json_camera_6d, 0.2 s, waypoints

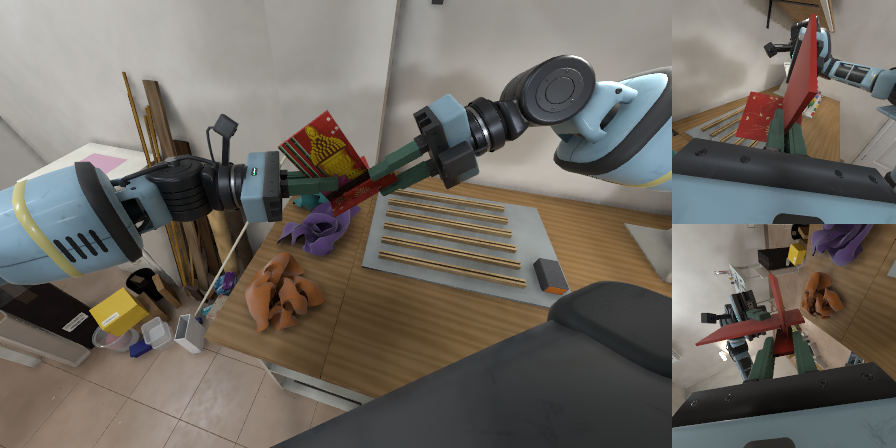R 69 -65 369, -84 42 34, 53 52 67, 25. L -10 -65 382, 99 -8 13, 15 72 -68, 3. Base. Camera 513, 0 -68 -73
{"right": {"position": [0.069, -0.065, 0.369], "rotation": [-0.100, -0.744, 0.660, 0.533, 0.520, 0.668], "gripper": 0.025}, "left": {"position": [-0.010, -0.065, 0.382], "rotation": [0.042, -0.689, -0.724, 0.149, 0.720, -0.677], "gripper": 0.003}, "base": [0.000, 0.000, 0.000]}

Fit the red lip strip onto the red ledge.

{"right": {"position": [0.055, -0.057, 0.375], "rotation": [-0.101, -0.744, 0.661, 0.533, 0.520, 0.667], "gripper": 0.000}, "left": {"position": [-0.010, -0.065, 0.382], "rotation": [0.039, -0.689, -0.724, 0.149, 0.720, -0.678], "gripper": 0.000}, "base": [0.000, 0.000, 0.000]}
